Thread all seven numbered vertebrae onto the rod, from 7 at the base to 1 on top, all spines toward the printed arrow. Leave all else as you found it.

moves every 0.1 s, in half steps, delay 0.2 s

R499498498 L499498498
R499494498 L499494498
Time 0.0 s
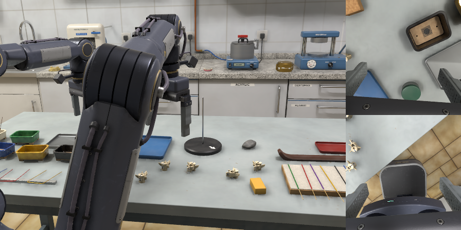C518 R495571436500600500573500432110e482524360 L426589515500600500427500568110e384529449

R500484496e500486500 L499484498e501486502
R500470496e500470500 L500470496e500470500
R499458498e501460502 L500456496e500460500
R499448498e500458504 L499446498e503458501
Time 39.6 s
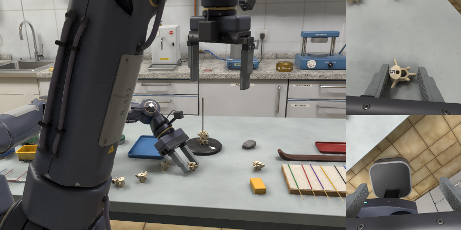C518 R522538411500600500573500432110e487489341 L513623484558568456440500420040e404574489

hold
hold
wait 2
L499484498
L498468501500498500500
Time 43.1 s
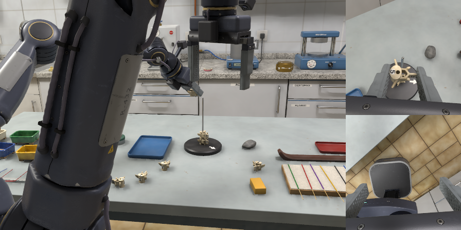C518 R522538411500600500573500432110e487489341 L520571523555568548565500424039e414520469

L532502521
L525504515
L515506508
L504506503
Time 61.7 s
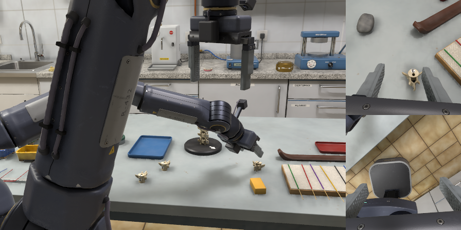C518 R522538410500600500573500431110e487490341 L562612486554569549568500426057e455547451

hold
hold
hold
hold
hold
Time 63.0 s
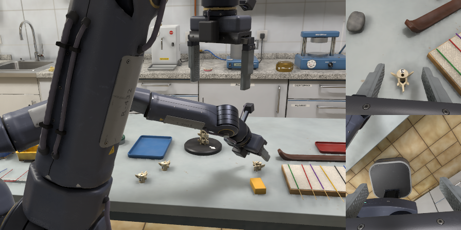C518 R522538410500600500573500432110e487490341 L565613484554568550568500427057e459552447

L508542512500500500460
L505536511500500500460
L503524505499500498460
L499508503501500497460
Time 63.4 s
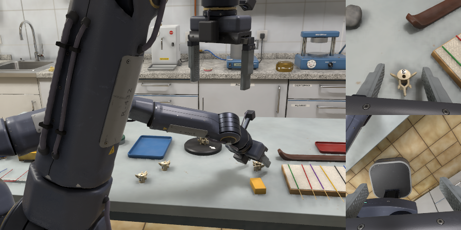C518 R522538411500600500573500432110e487490341 L567621487553569550568500427056e460559446

L498506501500500500490
L497508499501500502490
L497508499501500502490
hold
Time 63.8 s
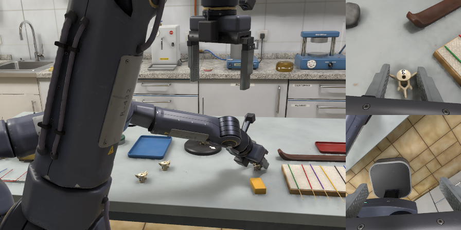C518 R522538410500600500573500432110e487489341 L568622487554568550568500427041e461562445

L495508498498500501500
hold
hold
hold
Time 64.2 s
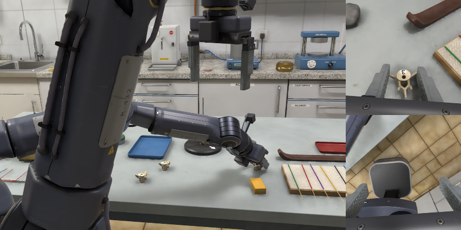C518 R522538410500600500573500432110e487490341 L568622487554567550568500427041e461562445

hold
L495494498499498503500
L494478496499496503500
L486450493500490500500
L474434488500484500500
L457438478500474500500
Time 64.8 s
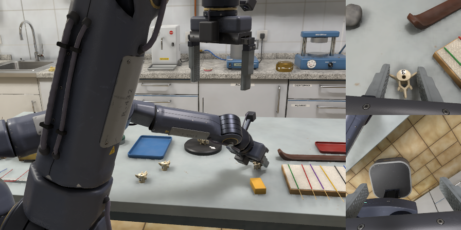C518 R522538411500600500573500431110e487490341 L567619487552568551569500428041e461561445

L442460470500466500500
L431484466500462500500
L428508465500464500500
L436532472500466500500e506482475
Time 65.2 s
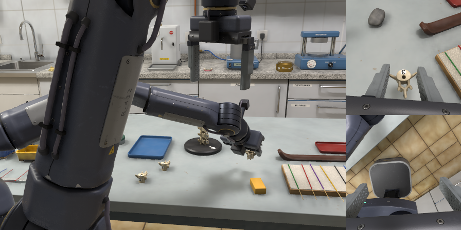C518 R522538410500600500573500432110e487490341 L558609482542568560582500443041e459547444

L453546480501472502500
L471546485499482503500
L485536492498490501500
L493518499
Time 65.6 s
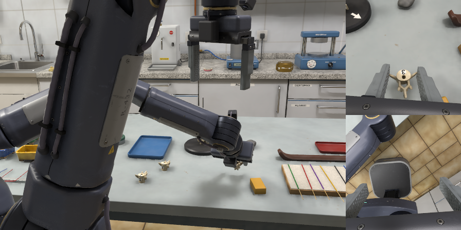C518 R522538410500600500573500432110e487489341 L547616477527568568593500462041e459542439

L496504500500498500500
hold
hold
L499500498
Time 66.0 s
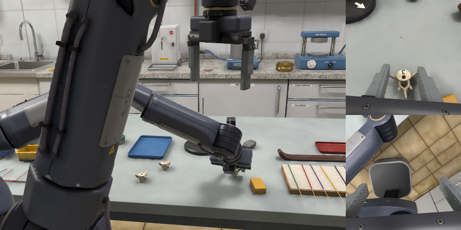C518 R522538410500600500573500432110e487489341 L546620476525568569594500466041e461545439

L499504498502502499500
L499508498501504497500
L497508499501506497500
L496506502502504499500
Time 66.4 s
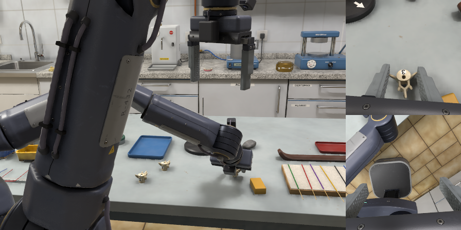C518 R522538410500600500573500431110e487489341 L546620476526568569594500465041e461545438

L498504501502502499516
hold
L497500499
hold
